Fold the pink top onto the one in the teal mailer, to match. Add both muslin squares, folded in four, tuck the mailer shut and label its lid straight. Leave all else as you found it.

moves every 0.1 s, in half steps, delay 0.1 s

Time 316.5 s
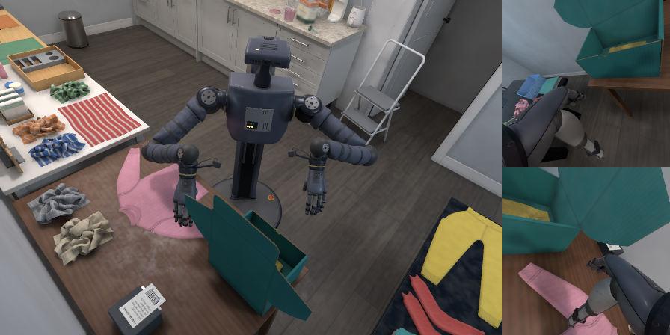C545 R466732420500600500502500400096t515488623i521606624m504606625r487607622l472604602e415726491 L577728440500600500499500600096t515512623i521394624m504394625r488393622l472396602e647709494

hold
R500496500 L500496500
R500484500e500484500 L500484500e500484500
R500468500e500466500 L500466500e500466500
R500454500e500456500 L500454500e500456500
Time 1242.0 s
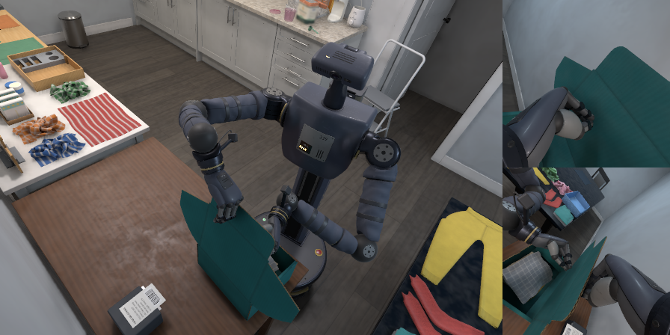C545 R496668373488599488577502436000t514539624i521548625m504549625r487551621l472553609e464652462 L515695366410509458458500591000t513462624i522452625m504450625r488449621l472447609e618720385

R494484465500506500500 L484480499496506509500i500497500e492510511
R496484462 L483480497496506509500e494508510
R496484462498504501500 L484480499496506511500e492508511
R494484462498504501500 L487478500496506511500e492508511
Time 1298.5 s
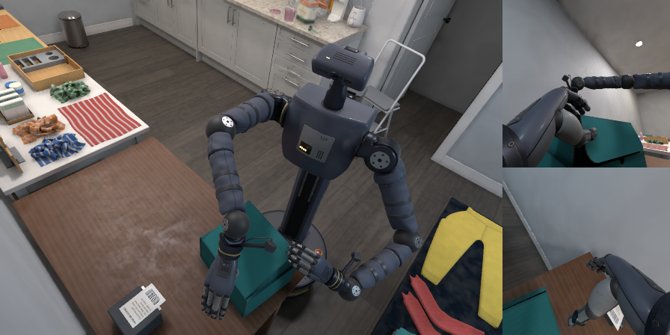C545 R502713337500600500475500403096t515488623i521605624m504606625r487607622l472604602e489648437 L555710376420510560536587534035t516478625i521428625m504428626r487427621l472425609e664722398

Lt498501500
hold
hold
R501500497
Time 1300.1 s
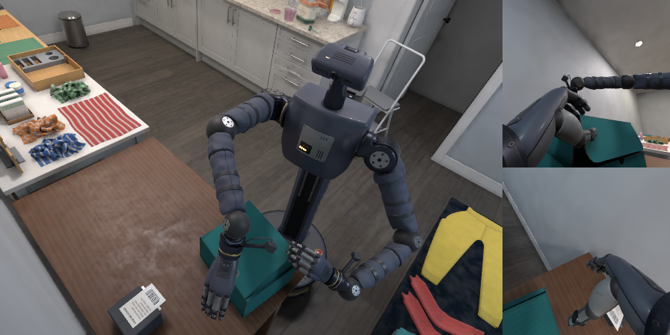C545 R502713337500600500475500403096t515488623i521605624m504606625r487607622l472604602e489648438 L555710376420510560536587533035t515478624i521428625m504428626r487427621l472425609e664722398

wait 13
R497522495
R495544491502500499500
R495554489
R495552489 Lt499500500
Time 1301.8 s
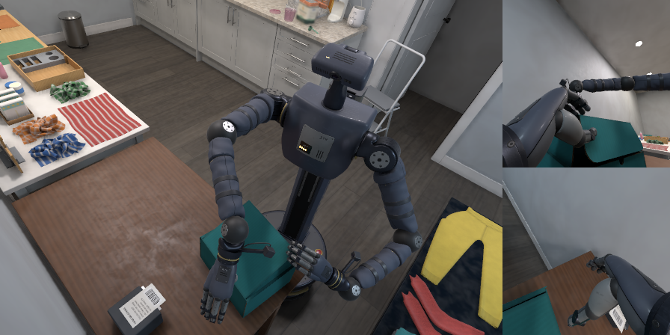C545 R502721336500600500475501403096t515488623i521605624m504606625r487607622l472604602e490653436 L555710376420510560536587533035t515478624i521428625m504428626r487427621l472425609e664722398

R497546495
R502536499
R501532502e506510495
R502532504
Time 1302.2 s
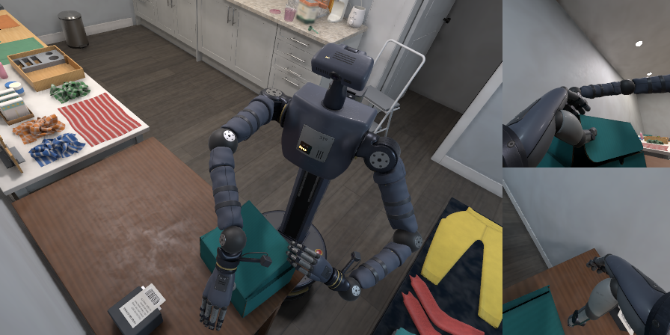C545 R501730335500600501475501403096t515488623i521605624m504606625r487607622l472604602e492658434 L555710376420510560536587533035t515478624i521428625m504428626r487427621l472425609e664722398

R504520503
R504510504
R504502504
hold
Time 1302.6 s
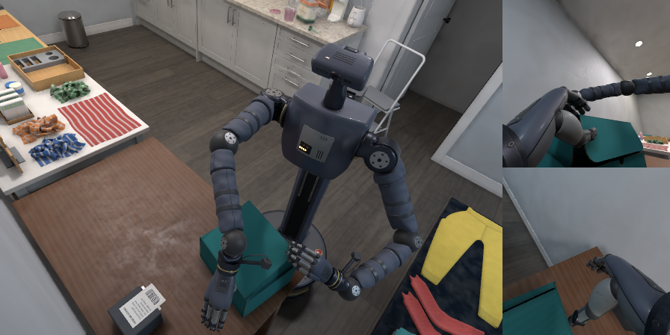C545 R502733336500600500475500403096t515488623i521605624m504606625r487607622l472604602e492659434 L555710376420510560536587533035t515478624i521428625m504428626r487427621l472425609e664723398

hold
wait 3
R498500501
hold
Lt499501501
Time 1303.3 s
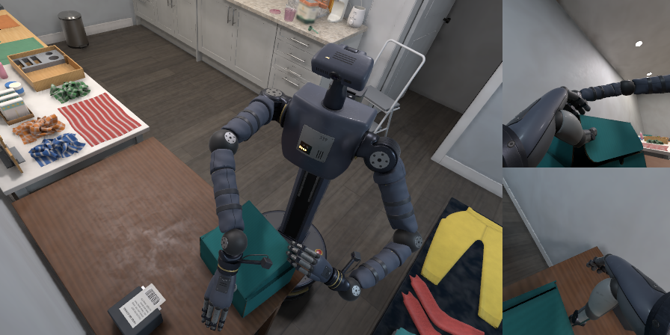C545 R502732336500600500475500403096t515488623i521605624m504606625r487607622l472604602e492659434 L555710376420510560536587533035t515478624i521428625m504428626r487427621l472425609e664723398

hold
hold
L496498497t499501500
R501498502 L494498496
L493498495
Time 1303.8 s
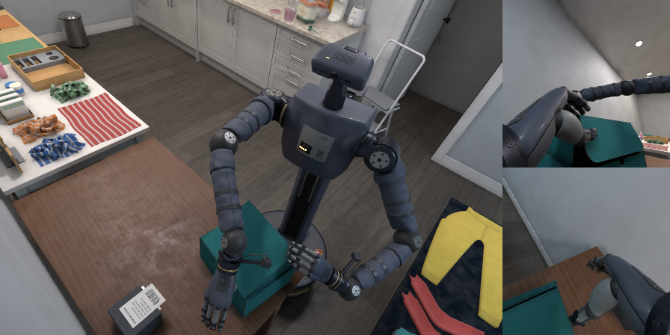C545 R502732336500600500475500403096t515488623i521605624m504606625r487607622l472604602e491659434 L554709375420510560536587533036t515479625i521428625m504428626r487427621l472425609e663722398

Re495508503 L493498495t499500499
Rt500499500 L493498495
L493500495
R501502502 L493500495t497499499
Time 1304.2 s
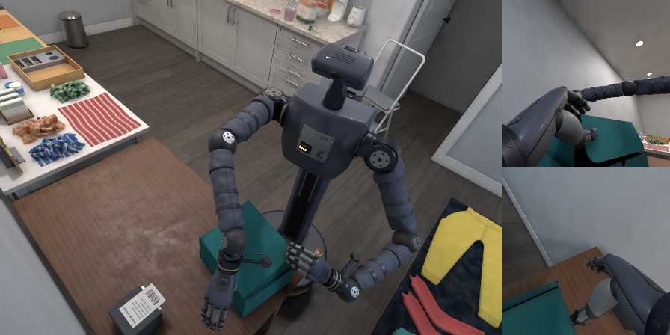C545 R502732336500600500475500403096t515489623i521605624m504606625r487607622l472604602e491660435 L553709374420510560536587533036t517479624i521428625m504428626r487427621l472425609e662722397

Rt501498499 L493500495
R501500502
Lt496499500
Rt502496499
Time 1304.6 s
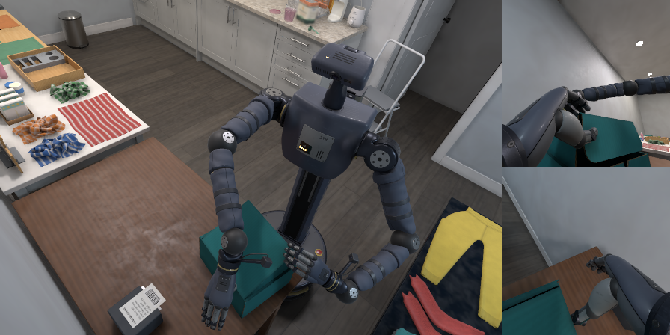C545 R502732336500600500475500403096t514490623i521605624m504606625r487607622l472604602e491659435 L552709374420510560536587533036t517479624i521428625m504428626r487427621l472425609e661723396

Lt495499500
Rt502497499
Rt503498499 L497498499t495498500
L496498496
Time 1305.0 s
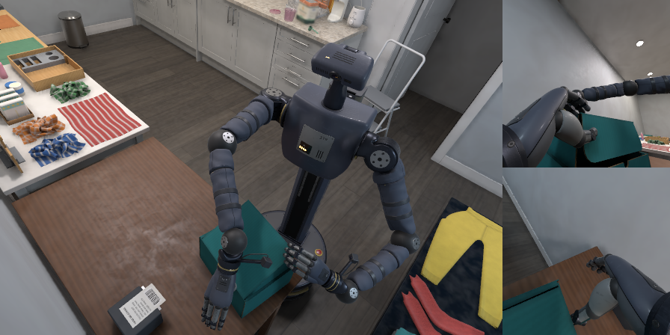C545 R502732336500600500475500403096t514490623i521605624m504606625r487607622l472604602e491659435 L552709374420510560536587534036t516479624i521428625m504428626r487427621l472425609e661723396

Rt504499499 L493500495
Rt505500500 L493502495
Rt504501500 L496504496
Rt504501501 L496510497
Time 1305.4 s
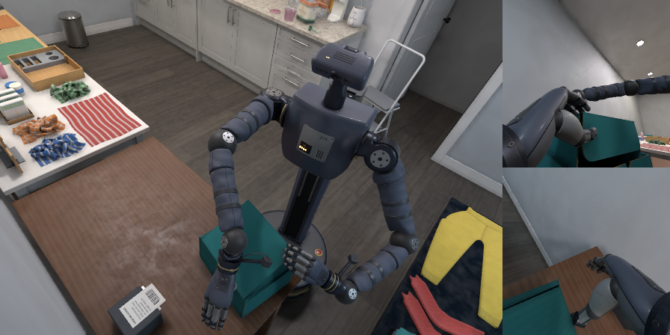C545 R502732336500600500475500403096t515491623i521605624m504606625r487607622l472604602e491659435 L551709373420510560536587534034t515478624i521428625m504428626r487427621l472425609e660723396

L499512498
L500512500t495501500
Rt502499500 L500510500
L500510500t495502500
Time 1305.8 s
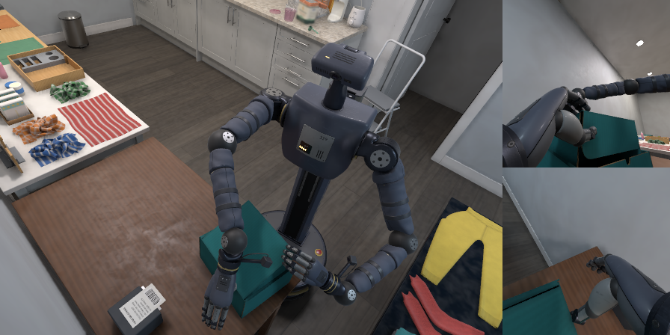C545 R502732336500600500475500403096t517493624i521605624m504606625r487607622l472604602e491659435 L551711373420510560536587533033t515477624i521428625m504428626r487427621l472425609e659723396

L500512500t495502500
L501514502
L504514503t495503499
Rt501499499 L504514503
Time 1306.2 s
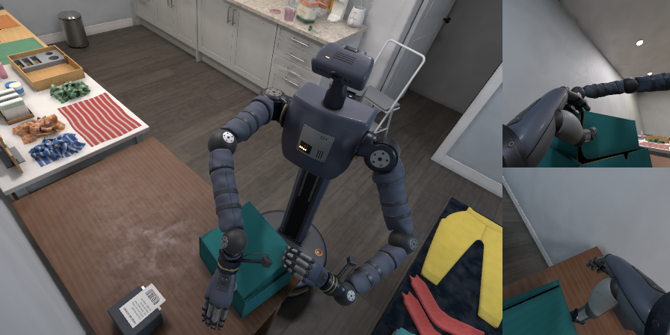C545 R502732336500600500475500403096t517493624i521605624m504606625r487607622l472604602e491659435 L552713373420510560536587534034t515477625i521428625m504428626r487427621l472425609e659724397

L501510502
Rt501499500 L500506500
Rt500499500 Lt497501500
hold
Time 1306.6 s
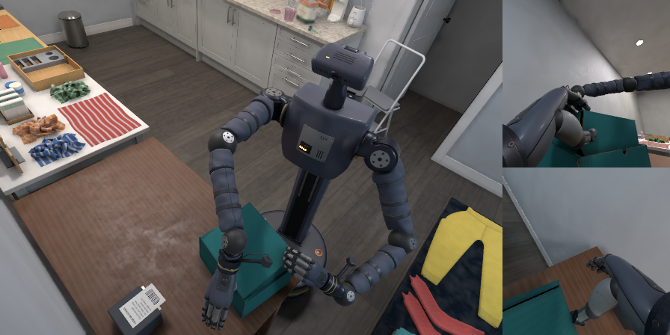C545 R503732336500600500475500403096t516493623i521605624m504606625r487607622l472604602e491659435 L552715374420510560536587533036t514480624i521428625m504428626r487427621l472425609e659724398

Lt498500500
L501500502504500496500
L504498504511500486500t498500501r501501500
L506502508516500478500t498499501
Rt499497500 L505512511516500478500
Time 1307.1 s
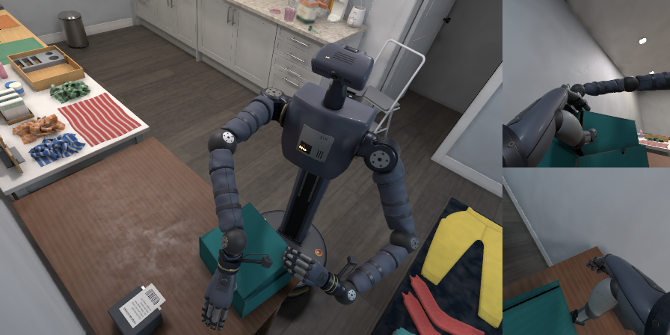C545 R502732336500600500475500403096t516493623i521605624m504606625r487607622l472604602e491659435 L553715374421511560540584537037t514480624i521428625m504428626r487426622l472425609e662723397

Rt499496500 L503522514512500485500t500497500r500503500
Rt499496500 L499528516t502498500
L496528515r500503500
L496522511t502500499r500502500
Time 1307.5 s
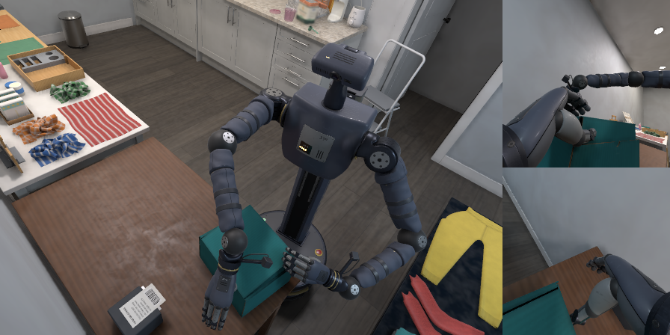C545 R503732336500600500475500403096t515489623i521605624m504606625r487607622l472604602e491659435 L553720377422515561549576544035t513478625i521428625m504428626r488428622l472425609e666721399

Rt500499500 L496516506l500502500
L498514505499502503500
L497514504
L496512502r499500500
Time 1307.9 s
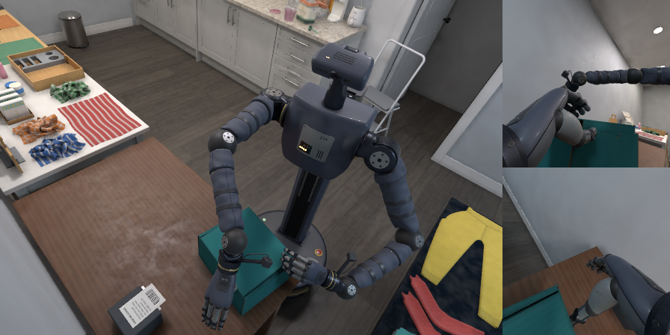C545 R503732336500600500475500403096t515488623i521605624m504606625r487607622l472604602e491659435 L553723378422514561548576543035t515478624i521428625m504428626r488429622l473425609e665722399

L498508501
L498508501t499501501
hold
Lt498500501r500500499
